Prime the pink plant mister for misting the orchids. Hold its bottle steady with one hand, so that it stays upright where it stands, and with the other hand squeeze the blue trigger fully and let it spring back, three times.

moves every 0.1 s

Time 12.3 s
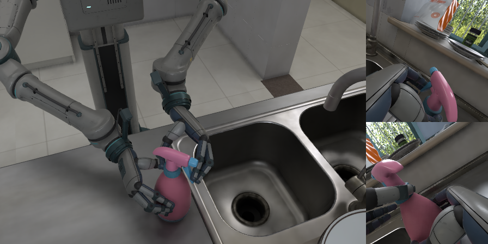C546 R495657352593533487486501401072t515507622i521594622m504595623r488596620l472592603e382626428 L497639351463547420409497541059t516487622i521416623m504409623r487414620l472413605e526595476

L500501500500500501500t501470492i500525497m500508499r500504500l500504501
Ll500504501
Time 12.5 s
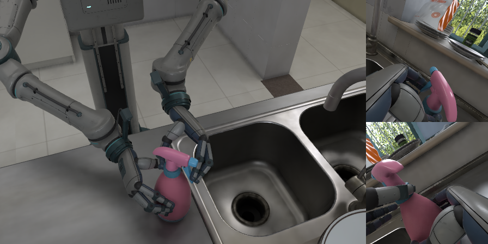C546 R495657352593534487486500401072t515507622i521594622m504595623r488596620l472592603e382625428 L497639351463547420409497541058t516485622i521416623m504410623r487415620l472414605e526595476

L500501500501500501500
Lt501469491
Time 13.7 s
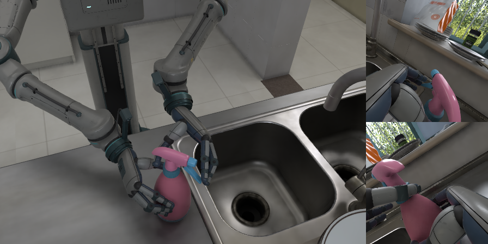C546 R495657352593534487486500401072t515507622i521594622m504595623r487596620l472592603e382626428 L499639351464547419409499541093t515505622i522399620m504396623r487401620l472405602e526595476

L501499499t500502500i499500500m500499500r500497500l500496498
Li500504501m500502500r500497500
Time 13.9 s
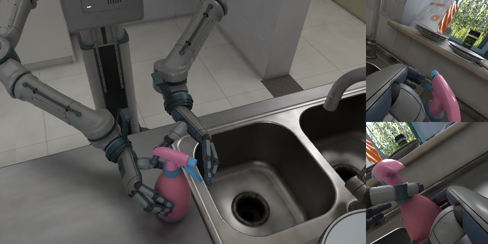C546 R494657352593534487486500401072t515507622i521594622m504595623r487596620l472592603e382626428 L499638350464547419409500541093t515513622i521393618m504392623r487396620l472400599e526595476

Lt500497500i500503501l500499499
hold
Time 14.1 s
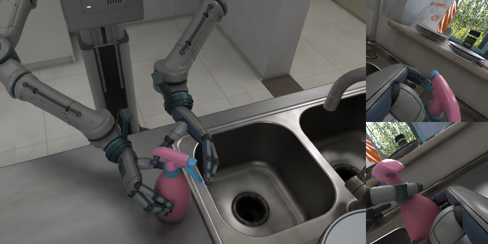C546 R495657352593534487486500401072t515507622i521594622m504595623r487596620l472592603e382626428 L499638350464547419409500541093t515511622i521396619m504394623r487394620l472399599e526595476

Rt499528495i500493501m501488500r501497500 L501499501t500499500m500501500
Rt500510499i500498500m500496500r500499500 L504495509l500501501
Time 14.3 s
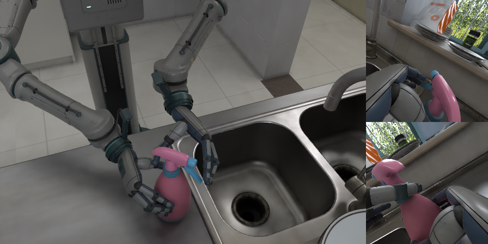C546 R494657352593534487486500401072t515507622i521594622m504595623r487596620l472592603e382626428 L499638351464547419409500541093t515510622i521396619m504394623r487394619l472399598e526595476

Rt500499500i500501500m500501500r500501500l500501500 L509489519
Rt500497500i500503499m500503500l500503499 L515481531e527487528
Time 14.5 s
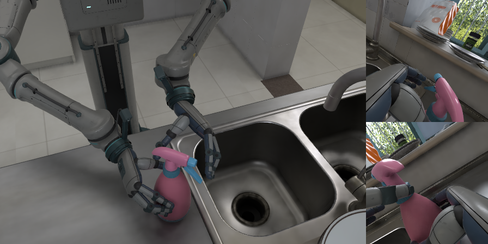C546 R494657352593534487486500401075t516506622i521595622m504595623r487597620l472592603e382626428 L501636355464547419408500540093t515510622i521396619m504395623r487394619l472399599e529593479

Rt500496500i500504499m500505500r500505501l500504498 L518474540l500499499
Rt499483499i500509497m500510500l500507496 L520468545
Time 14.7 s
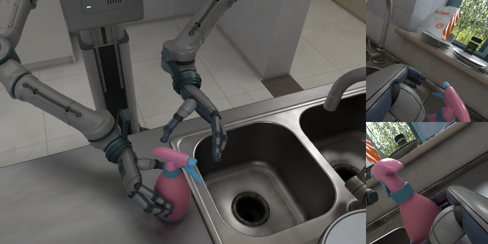C546 R495657352593534487486500401080t516503622i521597621m504598623r487599620l472594602e382626428 L505630363464546419408500540093t515510622i521396619m504395623r487394619l472399599e536589487

Rt499485499i500507498m500508500r500503500l500507496 L518467543
Rt500491500i500504499m500504500r500504499 L515469537
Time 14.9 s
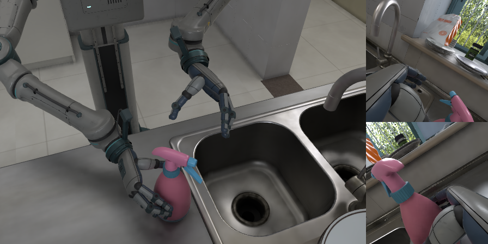C546 R495657352593534487486500401093t515494622i521602620m504603623r487602621l472598600e382626428 L508625371464546419408500540093t515510622i521396619m504395623r487394619l472398598e542585497

R498499500 L512475528
R489496501t500501500 L507485515
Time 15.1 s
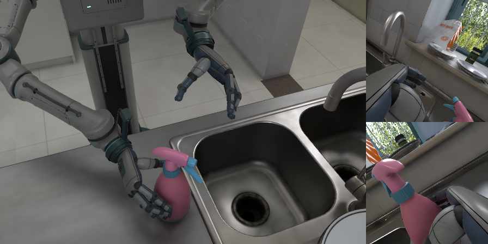C546 R494657352593534487486500401093t515489622i521604619m504605623r487605620l472601599e381626428 L512617379464546419408500540093t515510622i521396619m504395623r487394619l472398598e545583504

R478492502 L502495504
R464486504
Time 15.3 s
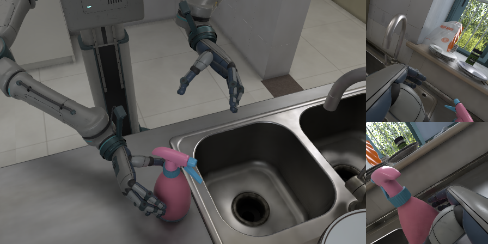C546 R490655352593534487486500401093t515490622i521604619m504605623r487605620l472601599e376624428 L513616381464546419409500540093t515510622i521396619m504395623r487394619l472398598e546582505

R453481506
R448476507
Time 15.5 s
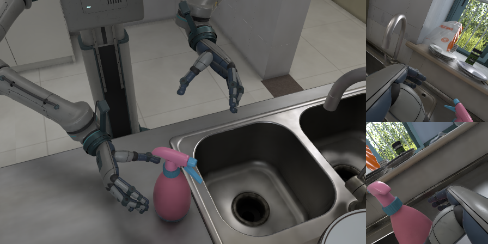C546 R480651354593534487486500401093t515490622i521604619m504605623r487605620l472601599e366620429 L512616380464547419409500541093t515510622i521396619m504395623r487394619l472398598e546582505

R450474508
R459475506r500501500
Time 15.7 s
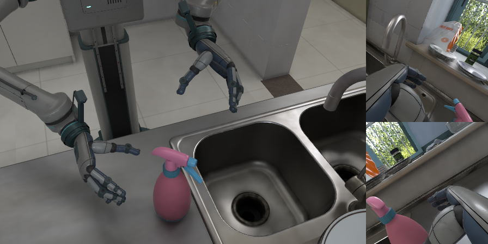C546 R468645355593533486486500401093t515490622i521604619m504605623r487605620l472601599e356615432 L512616381464546419409500541093t515510622i521396619m504395623r487394619l472398598e546582505

R468478504e472485512
R482487503
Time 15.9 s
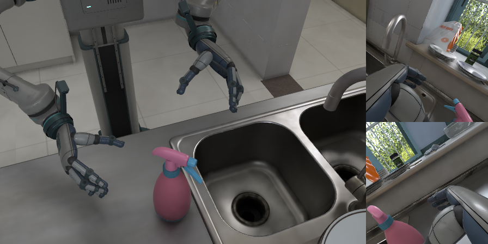C546 R461640356593534487486500401093t515490622i521604619m504605623r487606620l472601599e349612435 L512616381464547419409500541093t515510622i521396619m504395623r487394619l472398598e546582505

hold
hold
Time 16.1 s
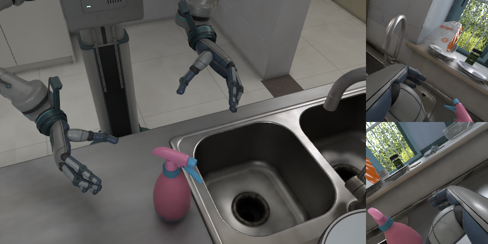C546 R460639357593534487486500401093t515490622i521604619m504605623r487606619l472601599e348611435 L512616381464547419409500541093t515510622i521396619m504395623r487394619l472398598e546582505

hold
hold
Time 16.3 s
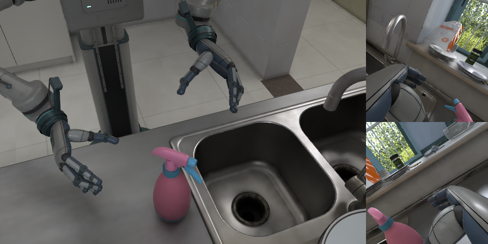C546 R460639357593534487486500401093t515490622i521604619m504605623r487606619l472601599e348611435 L512616380464547419409500540093t515510622i521396619m504395623r487394619l472398598e546582505

hold
hold
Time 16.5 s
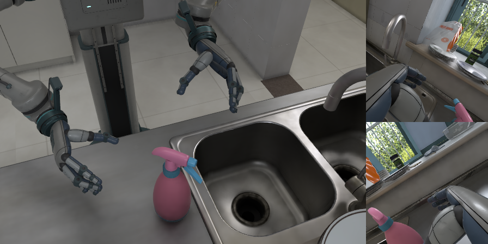C546 R460639357593534487486500401093t515490622i521604619m504605623r487606619l472601599e348611435 L512616380464547419409500540093t515510622i521396619m504395623r487394619l472398598e546582505

hold
hold
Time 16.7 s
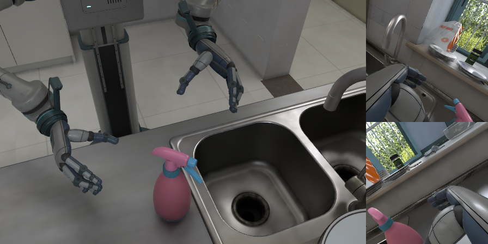C546 R460639357593534487486500401093t515490622i521604619m504605623r487606619l472601599e348611435 L512616380464547419409500540093t515510622i521396619m504395623r487394619l472398598e546582505

hold
hold
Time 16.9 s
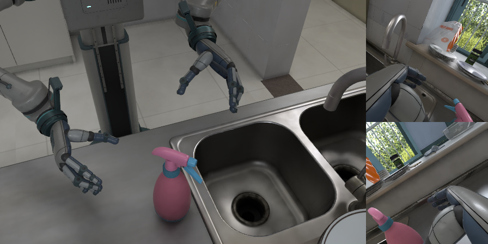C546 R460639357593534487486500401093t515490622i521604619m504605623r487606619l472601599e348611435 L512616380464547419409500541093t515510622i521396619m504395623r487394619l472398598e546582505

done
